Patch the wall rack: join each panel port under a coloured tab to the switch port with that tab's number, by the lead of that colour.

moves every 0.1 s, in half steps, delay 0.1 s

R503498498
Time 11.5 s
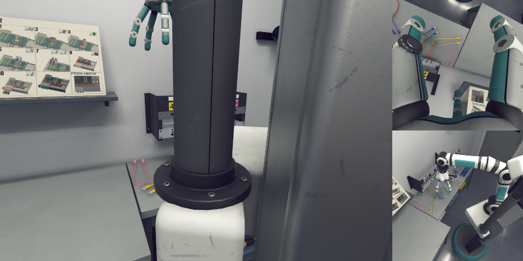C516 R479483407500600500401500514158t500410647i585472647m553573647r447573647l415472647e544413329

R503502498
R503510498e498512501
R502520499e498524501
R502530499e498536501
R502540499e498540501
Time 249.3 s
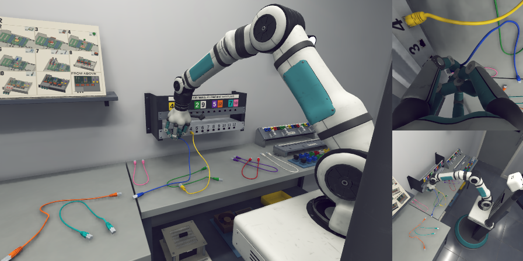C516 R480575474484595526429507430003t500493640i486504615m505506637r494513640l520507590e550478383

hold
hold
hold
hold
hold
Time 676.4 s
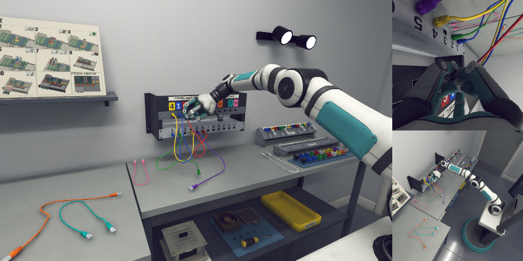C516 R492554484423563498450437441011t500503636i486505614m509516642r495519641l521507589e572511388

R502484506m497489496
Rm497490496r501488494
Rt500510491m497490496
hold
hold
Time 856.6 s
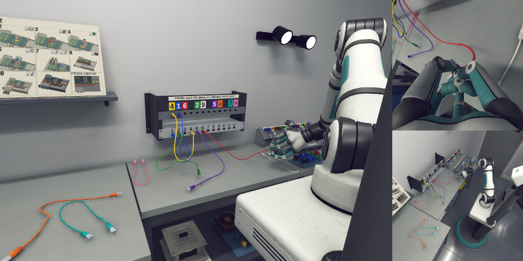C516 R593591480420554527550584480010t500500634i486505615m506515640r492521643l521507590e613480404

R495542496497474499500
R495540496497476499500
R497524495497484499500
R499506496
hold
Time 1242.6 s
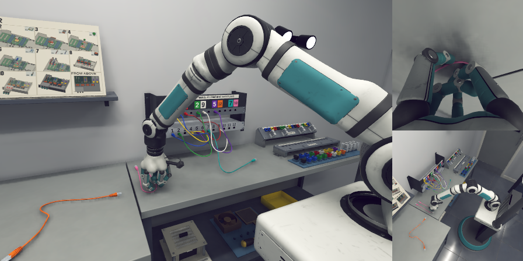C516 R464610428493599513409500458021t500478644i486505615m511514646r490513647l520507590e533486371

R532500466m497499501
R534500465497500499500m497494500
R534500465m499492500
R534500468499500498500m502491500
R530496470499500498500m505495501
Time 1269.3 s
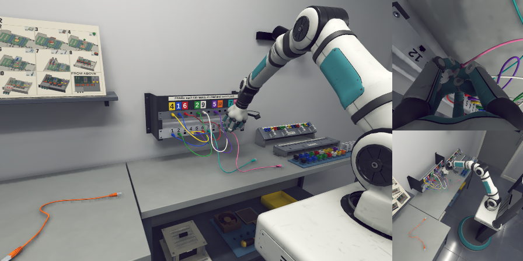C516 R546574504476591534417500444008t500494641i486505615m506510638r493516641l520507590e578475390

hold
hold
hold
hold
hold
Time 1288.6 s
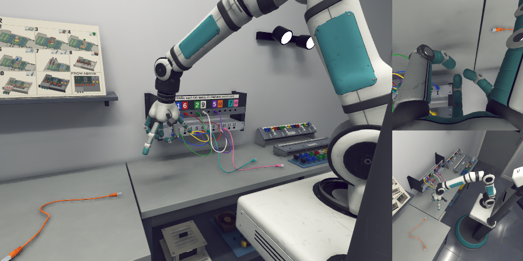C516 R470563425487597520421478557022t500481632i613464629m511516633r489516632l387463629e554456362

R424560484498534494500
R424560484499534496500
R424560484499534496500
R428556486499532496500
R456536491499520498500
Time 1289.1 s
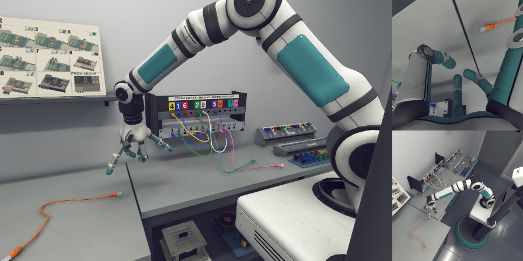C516 R451578421500598522439483577022t500481632i613464629m511516633r489516632l387463629e530472368

R488510496498508501500
hold
R506496498
hold
hold
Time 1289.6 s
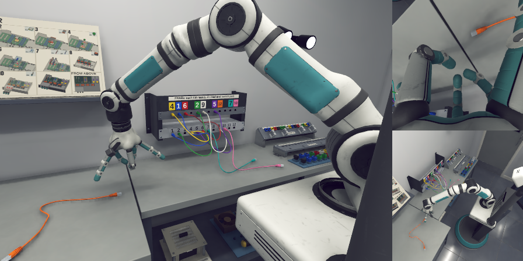C516 R443584420504598520449484585022t500481632i613464629m511516633r489516632l387463629e524478369

hold
R503496501
hold
R503498501
hold
hold
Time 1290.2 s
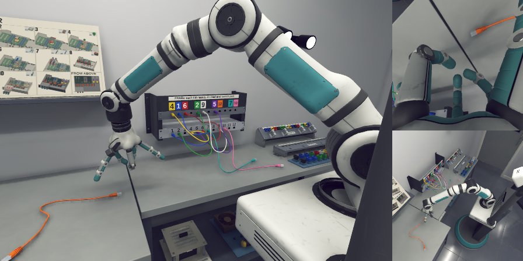C516 R443585420504598520449484585022t500481632i613464629m511516633r489516632l387463629e524478369

Ri495501504l502501501
Ri484505512l514505511
Rl517506513
Ri487504508l518506512
Rl519506510
Rl519506509
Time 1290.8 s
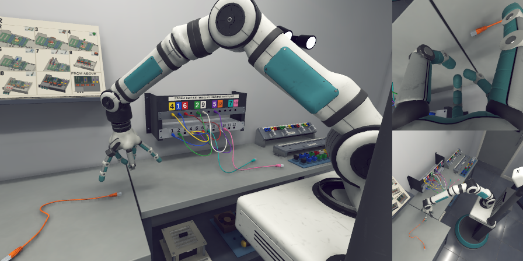C516 R443585420504598520449484585022t500481632i598468640m511516633r489516632l402468641e524478369

Rl520506508
Rl520506506
Rl521507505
Rl521507503
Rl521507502
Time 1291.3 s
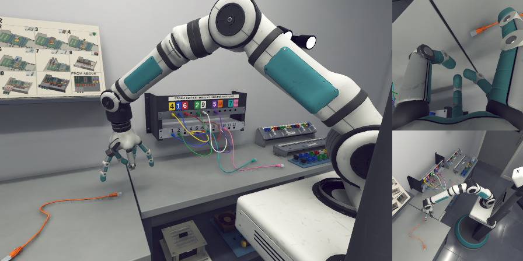C516 R443585420504598520449484585022t500481632i595469641m511516633r489516632l431478652e524478369

Rl521507500
Rl521507498
Rl520507497
Rl520506495
R504496499l519506494
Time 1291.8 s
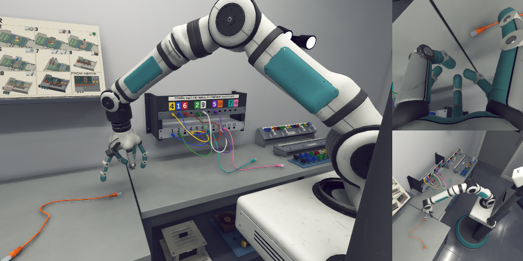C516 R443585420504598520449484585022t500481632i595469641m511516633r489516632l462488652e524478369

Rl519506493
Rl518506491
Rl517506490
Rl516505489
Ri487504505l515505488
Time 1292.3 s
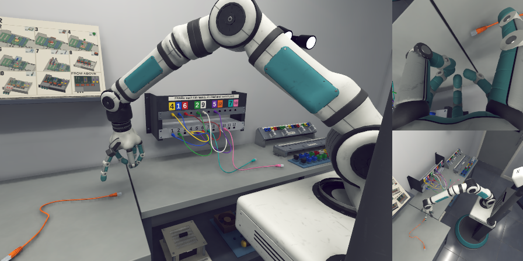C516 R443584420504598520449484585022t500481632i595469641m511516633r489516632l490497641e524478369

Ri480506508l514505487
Ri480506507l513504486
Ri483506505l512504485
Ri480507504l511504485
Ri480507502l510503484
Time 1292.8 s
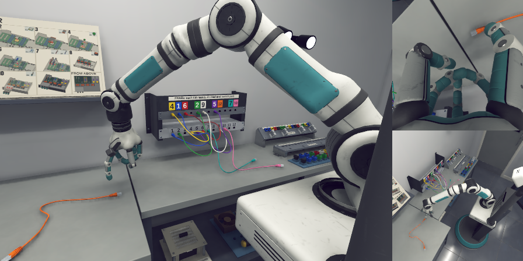C516 R443584420504598520449484585022t500481632i576475648m511516633r489516632l509503625e524478369

Ri480507501l507502486
Ri480506499l504501489
Ri480506498l501501491
Ri480506497l500500493
Ri481506495l500500493
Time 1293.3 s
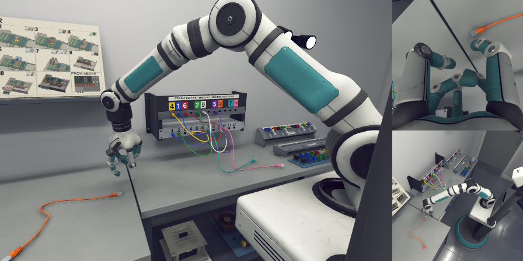C516 R443584420504598520449484585022t500481632i544486650m511516633r489516632l521507603e524478369

Ri481506494l499500493
Ri482506493
R494506502500502500500i483506491
R477522508500504500500i484505490
R465534512499506498500i484505489
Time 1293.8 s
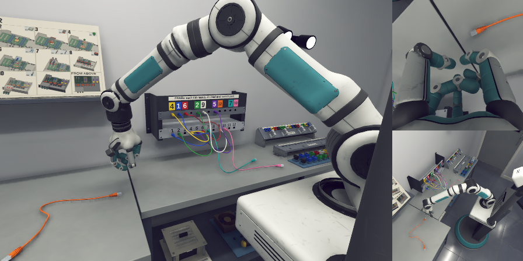C516 R442585420504598520450484585022t500481632i517495642m511516633r489516632l520507594e524478369

R460538515499508498500i485505488
R461536514500508500500i486505487
R463536513498508501500i487504486
R471526510498506501500i488504486
R487512506i490503487
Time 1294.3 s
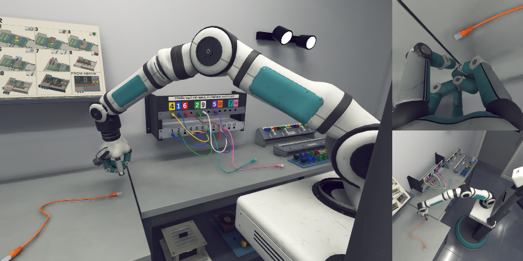C516 R432595424506598519455486588022t500481632i495502624m511516633r489516632l520507593e514493373

Ri491503488
Ri492503489
hold
hold
hold
hold
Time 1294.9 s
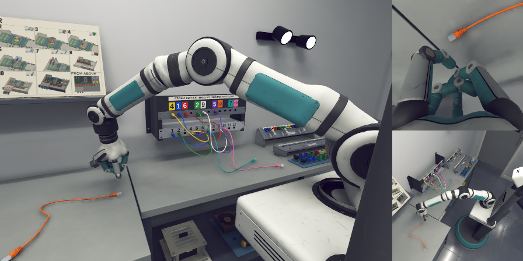C516 R430597425506598518456486589022t500481632i487505615m511516633r489516632l520507590e512497374

R503498498
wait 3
R494510485497506495500
R485524471493512490500
R484532465492516488500
R483530468493516490500
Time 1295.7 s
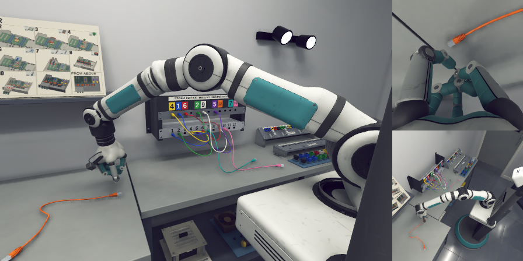C516 R428600422511598515460490591022t500481632i486505615m511516633r489516632l520507590e509502374

R489528473494512492500
R497528481494508494500
R503526491496506498500
R508522497
R507518500500500500500
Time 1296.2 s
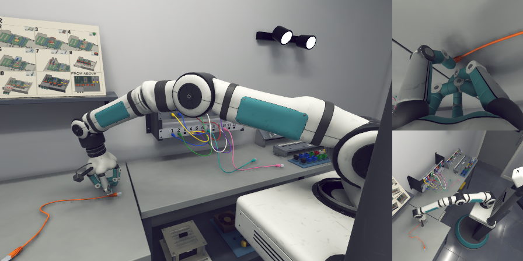C516 R425608416519598509469497595022t500481632i486505615m511516633r489516632l520507590e504515374

R506512501
R504510499
R504508499
R504508499
R502506499
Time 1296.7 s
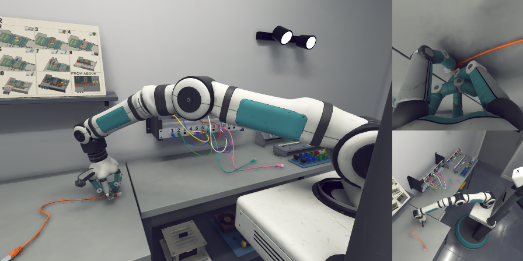C516 R426612416519598509469497595023t500481632i486505615m511516633r489516632l520507590e504517374

hold
R503500498
hold
hold
hold
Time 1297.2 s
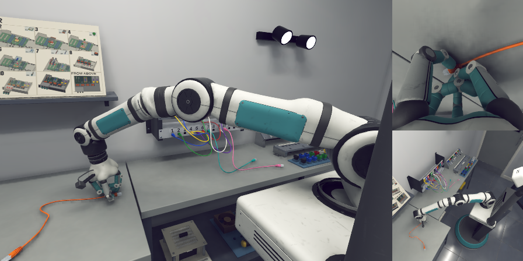C516 R426614416519598509469497595022t500481632i486505615m511516633r489516632l520507590e504518374

Rt500512506m495493501r505493501
Rt500517499
Rt500522490m495493501r505493501
Rt500525481m494491497r505493500
Rt500524481m495491497r503491501
Rt500524480m495490496r501489500
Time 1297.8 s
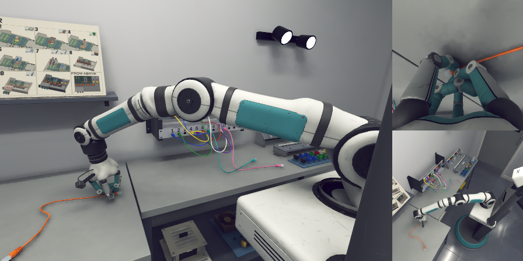C516 R426613416519598509469497595008t500494635i486505615m506511636r492516637l520507590e504517374

Rt500523479m496488494r499485496
Rt500524479
Rt500524479r499484495
hold
R504506502
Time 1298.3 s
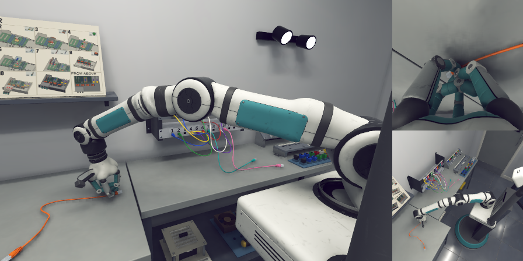C516 R426612416519598509469497595007t500498638i486505615m506512638r493518641l520507590e504517374

hold
Rt500519481
R505502504t500517484r500486495
R503498505
R501490502
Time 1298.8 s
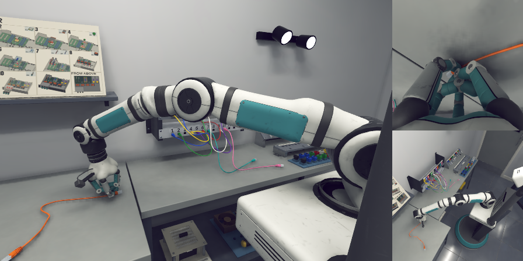C516 R426612416519598509469497595007t500498639i486505615m506512639r493518642l520507590e504517374

R499480498
R499474496m496488492
R499474496
R499482496
hold
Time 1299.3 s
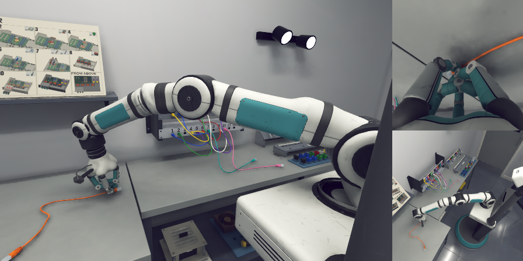C516 R425609416519598509469497595007t500498639i486505615m506512639r493518642l520507590e504516374

hold
R503498501
hold
R504496499
R505492497
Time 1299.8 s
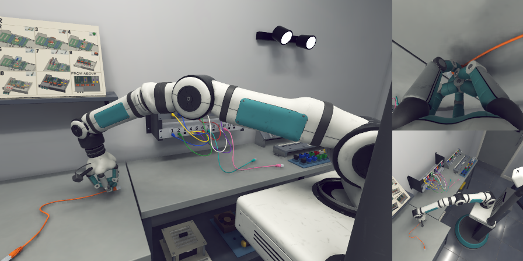C516 R425608416519598509469497595007t500498639i486505615m506512639r493518642l520507590e504516374

R507486496501498502500
R508478494499496503500
R513470494501494504500
R514460493502492506500
R518448490503488508500
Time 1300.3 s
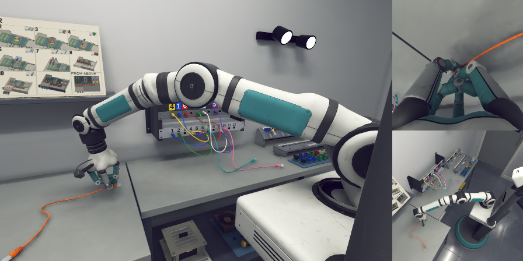C516 R426603415516598510466496594007t500498639i486505615m506511639r493518642l520507590e506509373

R519434489505484511500
R523420487505480514500
R524406486503476515500
R527394486504472517500
R527386486504470517500
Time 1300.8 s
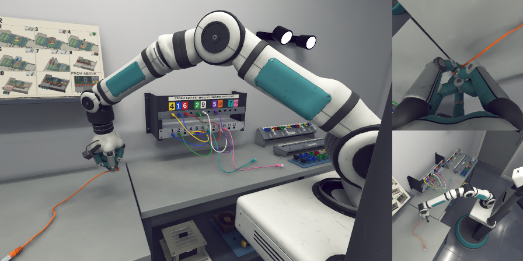C516 R430586412504599515453489587007t500498639i486505615m506511639r493518642l520507590e517486368

R530380487504466517500
R529372490503464515500
R532366493505460514500
R534366494505458511500
R537366497508458509500
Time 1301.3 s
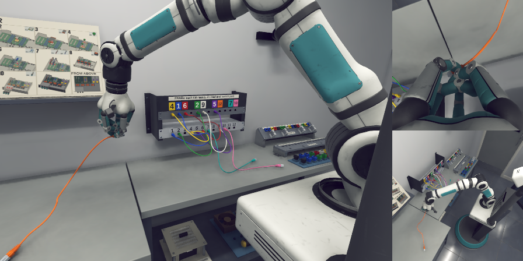C516 R438550410482597516427476564007t500498639i486505615m506511639r493518642l520507590e538464361

R542368501509458506500
R548374504512456504500
R557382512514454500500
R566390518515454497500
R575402524518454495500
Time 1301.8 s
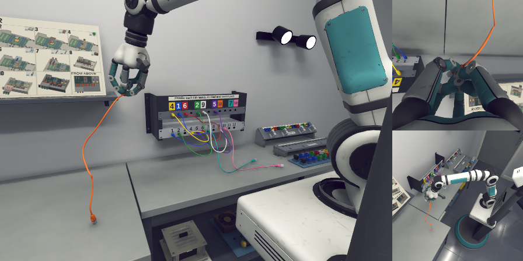C516 R450516411471594517409468527007t500498639i486505615m506511639r493518642l520507590e557453355

R582414529520454494500
R593428534520454491500
R598438538520456491500
R606452542519462489500
R611464546521466488500
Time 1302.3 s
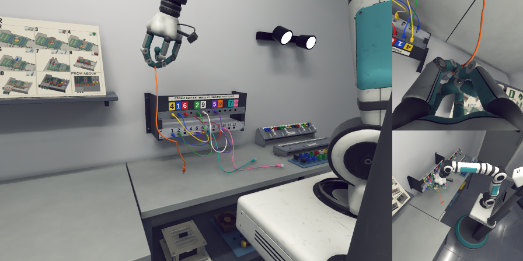C516 R473496421469593521406473482006t500498639i486505615m506511639r493518642l520507590e573449349

R613476549520468487500
R614484551519472485500
R612492552517478486500
R610496551517480486500
R607498551514484485500
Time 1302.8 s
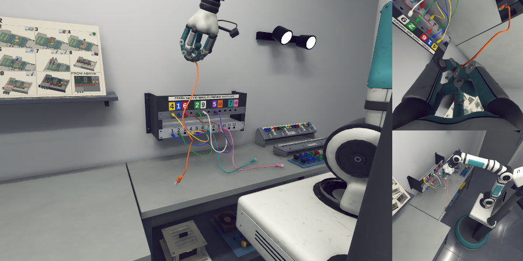C516 R500492433472592529411487457007t500498639i486505615m506511639r493518642l520507590e585448341

R603498549513488487500
R595500547510490486500
R588502544508492487500
R584504542508494487500
R580504540508496487500
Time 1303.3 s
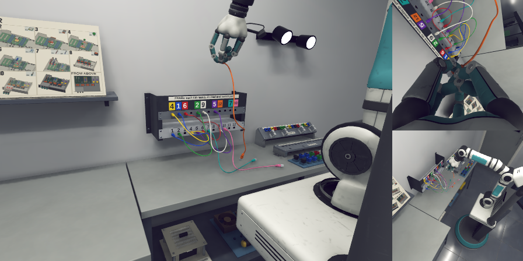C516 R528492447480591536417503445007t500498639i486505615m506511639r493518642l520507590e587448336

R575502539507496488500
R568502536505496489500
R561504533503496491500
R555504531503496491500
R551502528504498492500
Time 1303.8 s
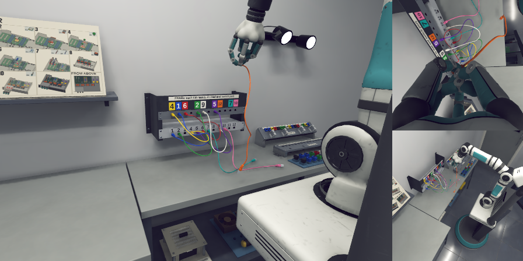C516 R546493457487591539420513442006t500498639i486505615m506511639r493518642l520507590e586448336

R547502526503500493500
R542502522501500494500
R535502520501498494500
R530502516502498496500
R525500512502500496500
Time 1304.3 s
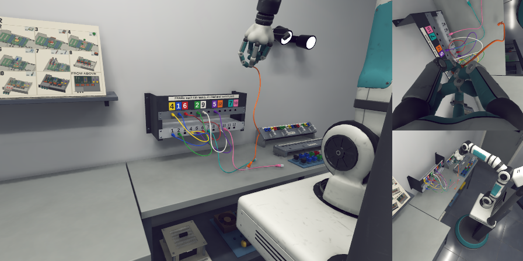C516 R557494464491591541422519441007t500498639i486505615m506511639r493518642l520507590e584448340

R518500509
R514500507501500497500
R511500505
R507500503
R506500501
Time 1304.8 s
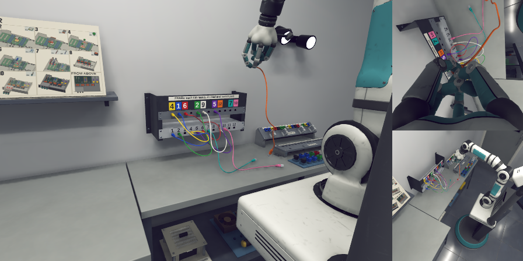C516 R560494466493591541422521441007t500498639i486505615m506511639r493518642l520507590e584448341

hold
hold
hold
R502498499
hold
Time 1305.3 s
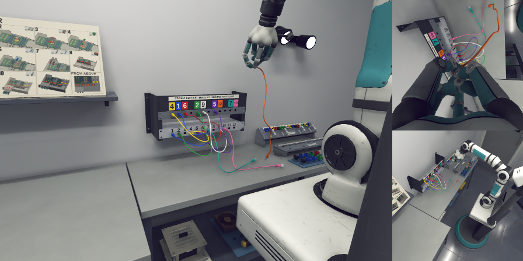C516 R561494467493591541422521441006t500498639i486505615m506511639r493518642l520507590e584448341

hold
hold
hold
hold
hold
